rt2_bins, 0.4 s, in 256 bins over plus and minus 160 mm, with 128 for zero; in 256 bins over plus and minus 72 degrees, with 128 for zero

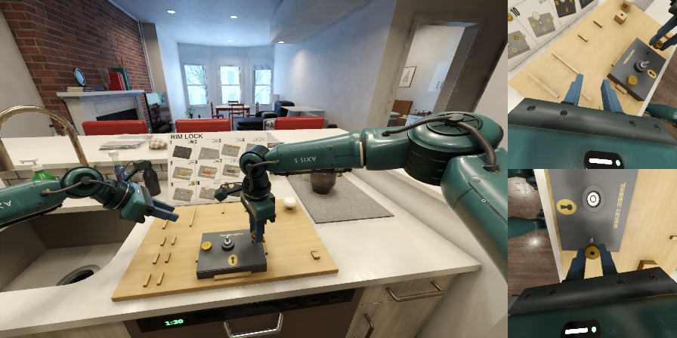R 491 -65 1000, 0 -1 -100, 96 27 0, 26. L 563 167 1033, 34 -63 -69, -88 -48 0, 34. Base. Camera 121 -12 1359, 90 -11 -41, -13 -99 0

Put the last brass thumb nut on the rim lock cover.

0 127 137 121 129 128 127 254 128 128 128 128 128 128 176 128 128 128
